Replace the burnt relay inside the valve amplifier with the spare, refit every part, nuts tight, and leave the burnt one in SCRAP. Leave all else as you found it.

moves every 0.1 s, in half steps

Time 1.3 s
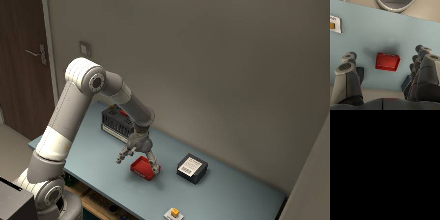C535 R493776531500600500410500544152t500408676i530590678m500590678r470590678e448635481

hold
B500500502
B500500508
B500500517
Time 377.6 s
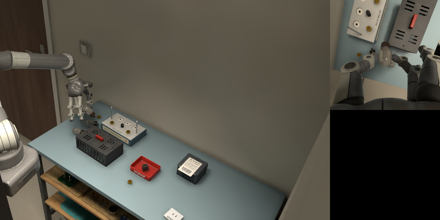C535 R417770626532594492463505407032t500471675i530596676m500527678r470604672e315685571

R586452534525512540500r500496502e639428532
R582460533523512539500r500495503e639454528
R576468534521510539500r500495502e641468521
R574472532521510537500
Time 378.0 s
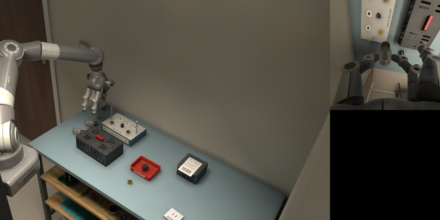C535 R434761634503600507453507412032t500471675i530595676m500527678r470599675e346673577

R575480530519510537500
R573488530519508537500r500496501
R570500531517508539500
R569516529517510539500
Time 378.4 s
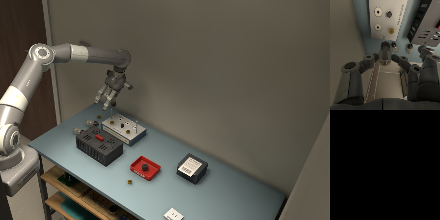C535 R450759641477595520446504416032t500471675i530595676m500527678r470594676e378674578

R567534529515510536500
R553566523512508530500
R536592515509506521500
R513586510506502513500
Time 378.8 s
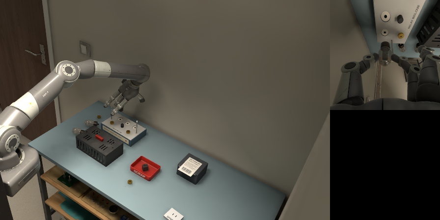C535 R461773645460588528441499419032t500471675i530595676m500527678r470594676e405691575

R499562504
R494534501
hold
Rt500526490i500499501m500461482r500500501
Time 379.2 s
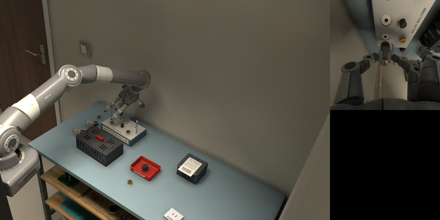C535 R461779646460587529441499419032t500471675i530595676m500527678r470594676e407696575

Rt500520493i500496502m500469488r500497502
Rt500514495i500494502m500477492r500495502
Rt500512496i500497501m500480493r500497501
Ri500501500r500501500
Rt500513496i500503499r500503499
hold
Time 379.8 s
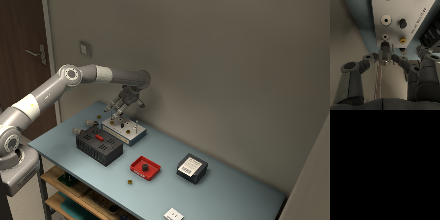C535 R460779646460587529441499419033t500470675i530593677m500527678r470593677e407696575

hold
R500516500
R500532502502502502500i500501499r500501499
R500534502
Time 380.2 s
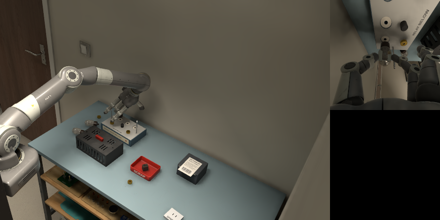C535 R460783646459586529441499420033t500470675i530593677m500527678r470593677e407698575

R500526500
R500518498
R500514500
R500508500
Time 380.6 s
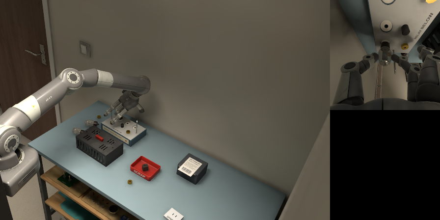C535 R460787646459586530440499420033t500470675i530594676m500527678r470594676e408700575

Rt500515496i500501500m500478493
Rt500518494m500474490r500501500
Rt500521493m500469488
R500506500t500525491m500464484
R500510500t500527489m500460481
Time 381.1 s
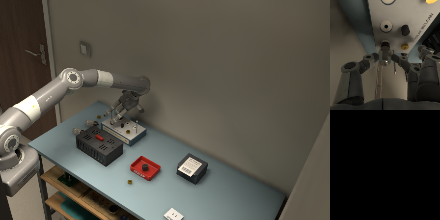C535 R460787646459586530440500420032t500471675i530595676m500527677r470595676e408700575

R498514500t500528489m500458480
R498518500
R500520500
R500524500
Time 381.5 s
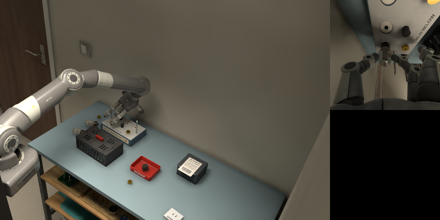C535 R460788646459586530440500420032t500472675i530595676m500527677r470595676e408701575

R500526500
hold
hold
hold
R500512498
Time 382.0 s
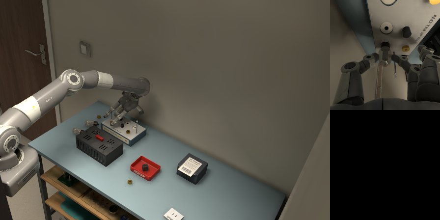C535 R460789646459586530440500420032t500472675i530595676m500527677r470595676e409702575

R500506498
R500498498
R500494498
R500494498
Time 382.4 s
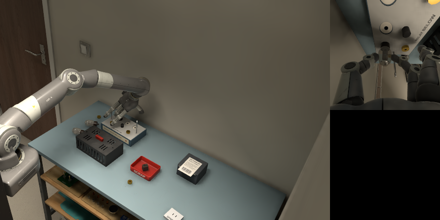C535 R460789646459586530440499420032t500471675i530595676m500527677r470595676e408701575

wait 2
Rt500515495m500478492
Rt500500499m500499500
Rt500499500m500501500
Rt500498500m500502500
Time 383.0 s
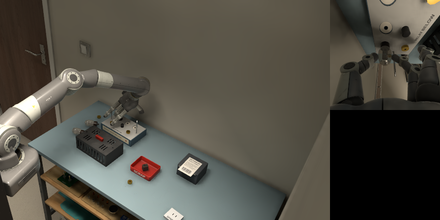C535 R460788646459586530440499420037t500469675i530595676m500529678r470595676e408700575

Rt500497500m500503500
Rt500493500i500508496m500506500r500508496
Rt500493500i500519490m500506500r500519490
Rt500495500i500520488r500520488
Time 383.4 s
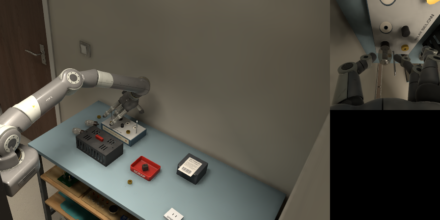C535 R460788646459586530440499420049t500463675i530608670m500535678r470608670e408700575

Ri500516489r500516489
Ri500511491r500511491
R500502500i500509493r500509493
R500504500
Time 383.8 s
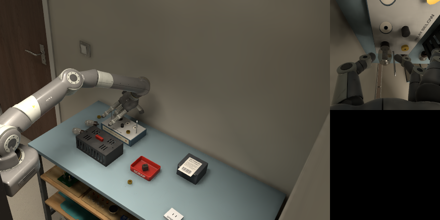C535 R460788646459586530440499420051t500462675i530623658m500536678r470623658e408700575

R500492500
R500468500i500501499e494490503
R498440500500498498500
R492420497499498496500
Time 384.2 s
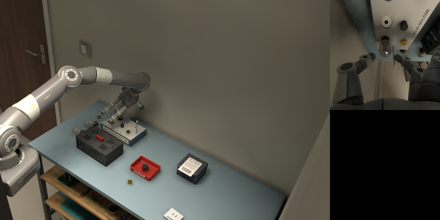C535 R460780646460587530441500419051t500462675i530624657m500536678r470624657e406697576

R475420493494496485500r500500499
R453442486488492470500
R436468483483490461500r500501499
R430490479481490457500e354446519
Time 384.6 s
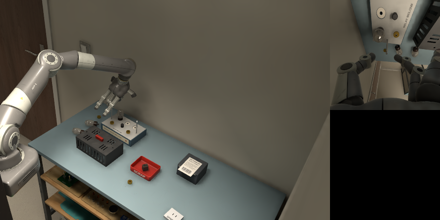C535 R450769643479596520446506416051t500462675i530625657m500536678r470625656e386681579

R432504477479488457500e351466511
R432512477477488457500
R428518476476488454500
R426524476474486454500
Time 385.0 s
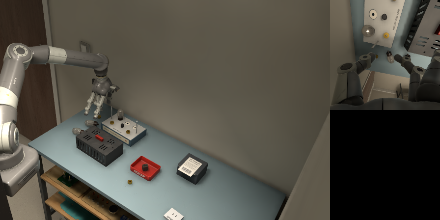C535 R436772637510599505457509410051t500462675i530625657m500536678r470625657e353677580

R426528476472486454500
R426532476472488454500
R426536476470488454500
R426538476470488454500
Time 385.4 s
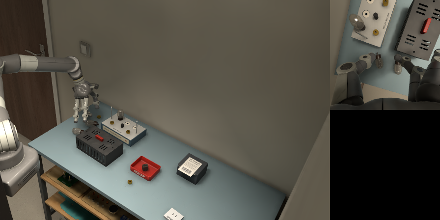C535 R420778631543590488468503405051t500462675i530625657m500536678r470625657e322691577

R428542476470490456500
R428546476468490455500
R430548477467490457500
R430552477467492459500
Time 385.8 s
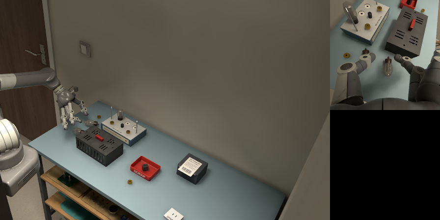C535 R405787626570567474474490404051t500462675i530625657m500536678r470625657e301716567

R438550478470494464500
R456544482477496473500
R475534489486498482500
R491518495
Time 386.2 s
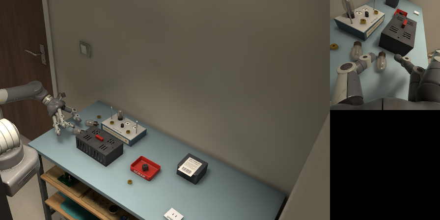C535 R397795622581549469474482405051t500462675i530625657m500536678r470625657e296734560

hold
hold
R500500500
hold
hold
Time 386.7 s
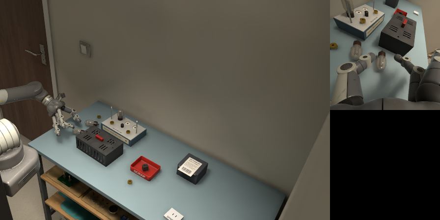C535 R397796622581549468474481405051t500462675i530625657m500536678r470625657e296735560

hold
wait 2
R502518500498502500500
R502538502498504500500
R504552503
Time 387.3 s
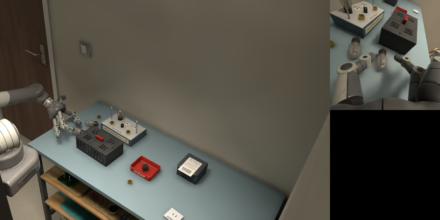C535 R397801623581549466472481406051t500462675i530625657m500536678r470625657e298737562

R502554502500502500500e520508515
R500544500e518492518
R500528502
R500514498
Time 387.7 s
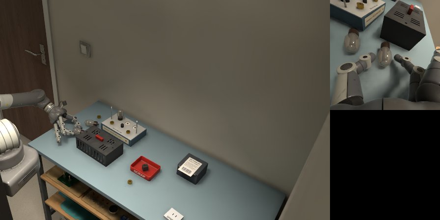C535 R398809623581548466472481406051t500462675i530625657m500536678r470625657e301738564

hold
R500502500500500502500
R500502500t500500501
Rt500503501m500496500
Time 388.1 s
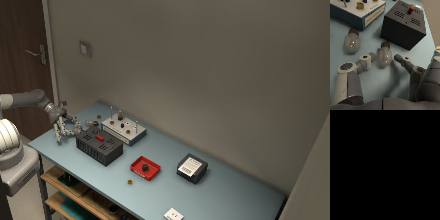C535 R397809623580549466472481406051t500462676i530625657m500536678r470625657e301738564

Rt500511501m500488500
Rt500512500m500488500
Rt500502499m500498499
Rt500508497i500497502m500487496r500497503
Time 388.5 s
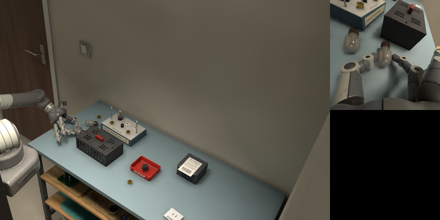C535 R397809623580549466472481406037t500468676i530625657m500529678r470625657e301738564

Rt500519493i500494505m500471488r500493506
Rt500529489i500493506m500458480r500493506
Rt500523492i500492506m500467486r500492506
R500498500t500517495i500492506m500475491r500492506
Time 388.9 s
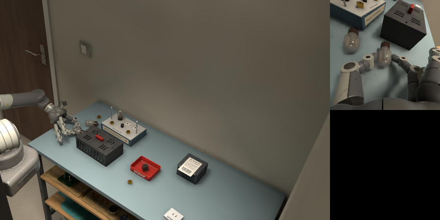C535 R397809623580549466472480406033t500470675i530616664m500526677r470616664e301738564

R500488500t500512497i500492506m500482495r500492506
R500476500i500492505m500482494r500492505
R504454501502500502500i500492505r500492505
R514432504505502507500i500492505r500492505
